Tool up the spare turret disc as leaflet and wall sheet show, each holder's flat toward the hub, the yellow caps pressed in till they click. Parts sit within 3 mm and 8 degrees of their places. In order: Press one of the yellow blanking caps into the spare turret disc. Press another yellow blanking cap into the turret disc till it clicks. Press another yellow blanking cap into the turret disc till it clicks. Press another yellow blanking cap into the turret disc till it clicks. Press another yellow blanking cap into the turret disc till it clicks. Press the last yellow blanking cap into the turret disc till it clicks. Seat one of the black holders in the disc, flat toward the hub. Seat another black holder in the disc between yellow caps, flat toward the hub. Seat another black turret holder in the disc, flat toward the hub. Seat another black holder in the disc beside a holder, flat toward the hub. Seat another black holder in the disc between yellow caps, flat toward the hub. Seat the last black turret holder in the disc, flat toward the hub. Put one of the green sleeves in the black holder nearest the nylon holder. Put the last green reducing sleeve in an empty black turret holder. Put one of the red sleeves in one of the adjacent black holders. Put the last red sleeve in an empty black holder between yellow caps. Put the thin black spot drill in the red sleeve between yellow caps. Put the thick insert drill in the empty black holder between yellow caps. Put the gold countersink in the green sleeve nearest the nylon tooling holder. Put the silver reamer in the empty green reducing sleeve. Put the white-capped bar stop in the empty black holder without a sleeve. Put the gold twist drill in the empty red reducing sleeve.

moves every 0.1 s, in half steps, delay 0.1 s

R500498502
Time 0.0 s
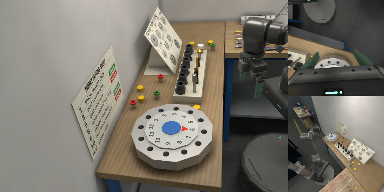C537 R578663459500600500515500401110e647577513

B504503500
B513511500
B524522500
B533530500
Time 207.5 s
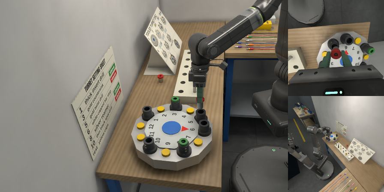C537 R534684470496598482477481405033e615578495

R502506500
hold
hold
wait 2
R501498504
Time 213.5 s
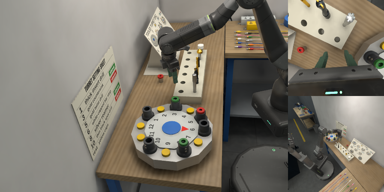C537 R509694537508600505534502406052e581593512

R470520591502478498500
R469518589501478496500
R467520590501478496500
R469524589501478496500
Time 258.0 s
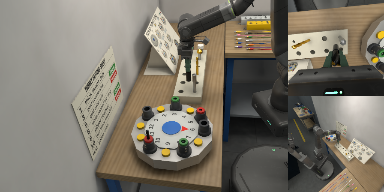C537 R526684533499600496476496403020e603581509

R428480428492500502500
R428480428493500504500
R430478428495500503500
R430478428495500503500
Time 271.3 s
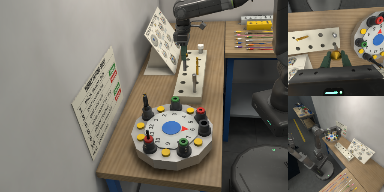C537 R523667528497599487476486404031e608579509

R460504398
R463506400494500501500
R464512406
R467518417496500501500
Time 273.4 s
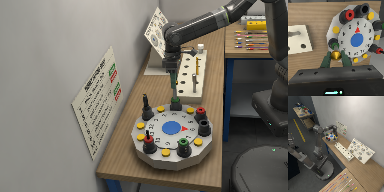C537 R510677495496598482477481405031e598583500

R503500505
R503502503502500500500
R502502502506500499500
R502502500510500498500
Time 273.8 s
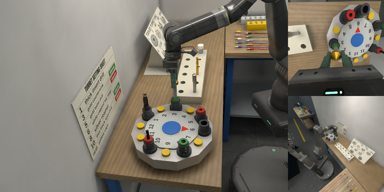C537 R510678495496598482477481405031e598583500

R501502496514500497500
R501502494518500496500
R500502492518500496500
R500502492518500496500
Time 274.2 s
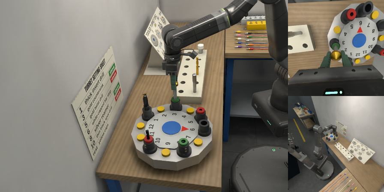C537 R510679494498600491476491403031e596584497

R500500492516500496500
hold
hold
hold
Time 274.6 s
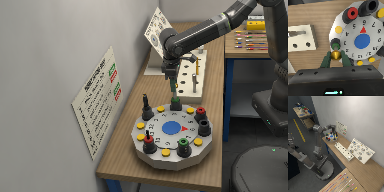C537 R509679493500600500476500403031e595585495

R502512500
R502526500
R502534500
R502532502
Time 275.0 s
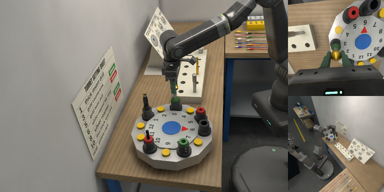C537 R509683493500600500476500403031e593586495

R502526502
R502518500
R502510500
hold
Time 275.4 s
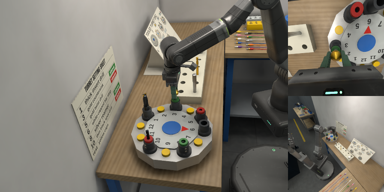C537 R509688493500600500476500403031e592587494

hold
R502504500500500500512
hold
R502502500
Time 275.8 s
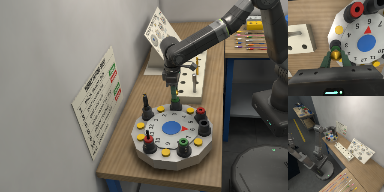C537 R509689493500600500476500403043e591587494

hold
hold
R502494502
R502482502
R502470500
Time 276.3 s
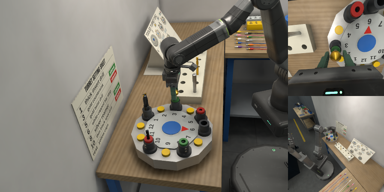C537 R509688493500600500476500403043e592586495

R502458500
R505450505
R526452531
R546462559500500500495
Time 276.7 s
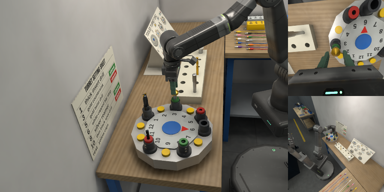C537 R510679494499600500476500403043e597584497

R559478577
R562494582
R562506582
R564510580502500498500
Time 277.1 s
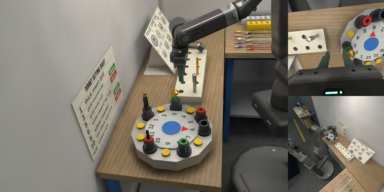C537 R524676513499600499476499403038e609579503

R558516575
R550522566
R537528547
R523530528
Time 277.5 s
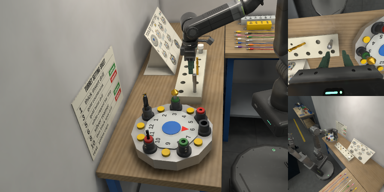C537 R534680526500600499476499403038e614578507

R511518512
hold
hold
hold
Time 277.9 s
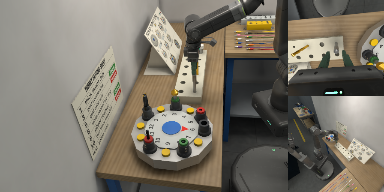C537 R536683529500600500476500403038e613578507

hold
R500500498
hold
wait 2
R502530500
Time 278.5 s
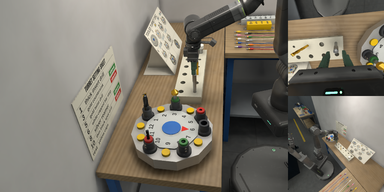C537 R536683529500600500476500403038e613578507

R502562500
R500570500
R500562500
R504554499
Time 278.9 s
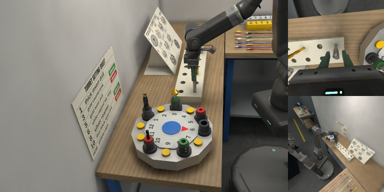C537 R536696529501600500476500403038e605580508

R504546499500500502462
R502528500
R500510500
R502500500
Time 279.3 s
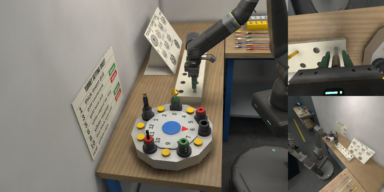C537 R536704529500600500476500403021e600582508

hold
hold
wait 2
R502484500
R502464500
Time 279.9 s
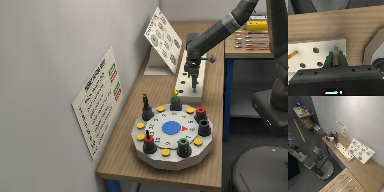C537 R536703529500600500476500403019e601582508

R502446500
R501436494
R494434466498500500500
R485440436496500501500
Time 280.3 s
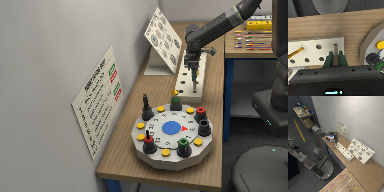C537 R535690526499600499476499403019e609579507

R480454412496498501500
R478468403494498501500
R475476401494500501500
R475480401494500501500
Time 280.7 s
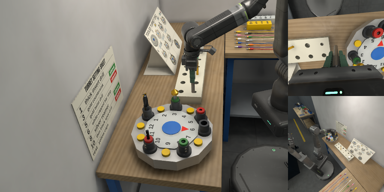C537 R529682503499600496477496403019e611578502

R477480399492500502500
R477478399492500502500
R477478401492500502500
R477480401492500502500
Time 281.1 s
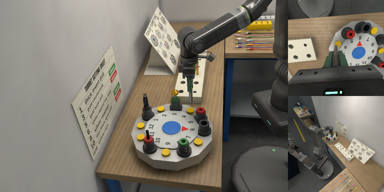C537 R524678480498600491477491403019e609579496

R475480401494500501500
R475480399494500501500
R477480399492500502500
R477480401493500504500
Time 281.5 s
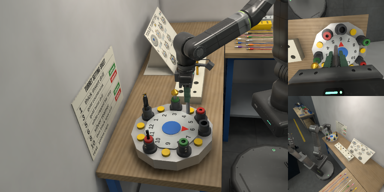C537 R519674460497599487477487404019e605582489

R476480403495500503500
R476482403494500501500
R479490408494500501500
R481498418494500501500
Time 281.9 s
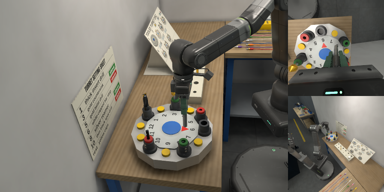C537 R514671439496599484477483404019e599586480

R487510442
R492520465
R499514486
R502502498498500502500
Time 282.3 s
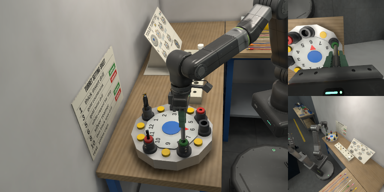C537 R511675429496598482477482404019e595589475

hold
hold
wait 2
R503498505
hold
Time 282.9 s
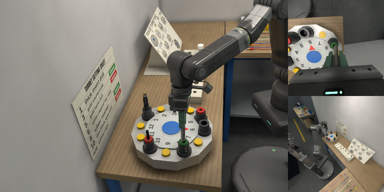C537 R511674429495598482477481404019e596589475

R501496504
R501496504
hold
hold
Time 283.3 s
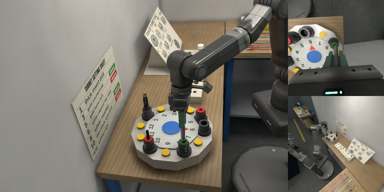C537 R511675430495598482477481404019e596589475

R502506502
R502514502498502498500
R503512503
R502502508
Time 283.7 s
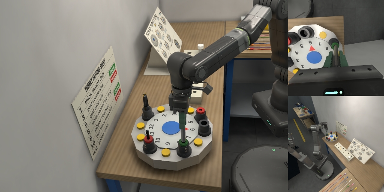C537 R511677430496598481476481405019e595589475

R504500507
R504500507
R501500506502500500500
R501502504506500499500
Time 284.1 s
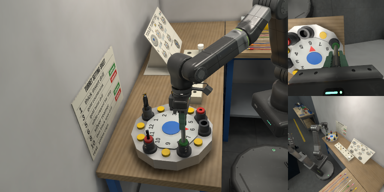C537 R512677431495598481476480405019e595589476

R502502500510500498500
R502500498514500497500
R501500496516500496500
R501502494518500496500
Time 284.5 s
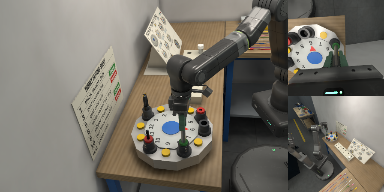C537 R511678430497599488476487404019e594591472

R498502492518500496500
R499500494516500496500
R501500496
hold
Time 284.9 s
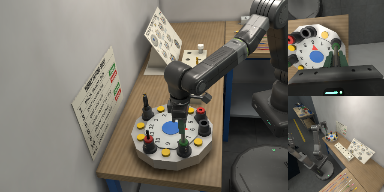C537 R511679428500600500476500403019e591594467

hold
hold
R502510501
R502524502
